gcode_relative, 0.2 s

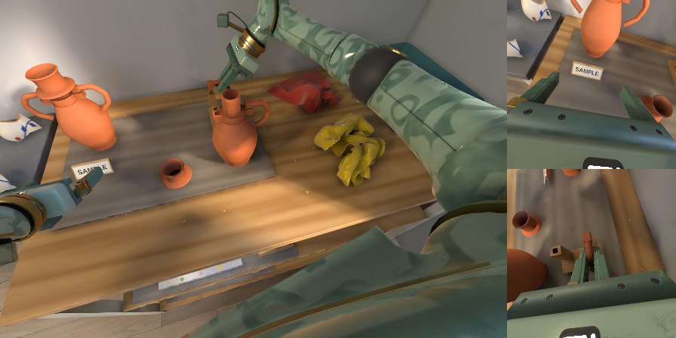R 673 -188 111, 13 66 -74, 98 -20 0, 11. L 530 211 108, 81 -15 -57, -18 -98 0, 110. Base. Camera 158 -32 489, 49 -25 -84, -45 -89 0

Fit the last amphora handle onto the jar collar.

T1 G91 G1 X15.7 Y-5.8 Z11.2 A-0.1 B0.0 C-6.4 S0.0
